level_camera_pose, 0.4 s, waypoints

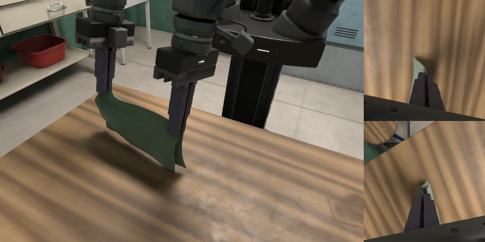R -160 303 513, -13 98 -17, 61 21 76, 3. L 4 302 382, -12 98 -16, -61 -20 -77, 3. Camera 1174, 3 60 80, 100 -4 0
R460576378487598483561521576003 L501575345488598484439480423003

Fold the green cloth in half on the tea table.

R472576382471594485584533543005 L497576335471595485416468456006
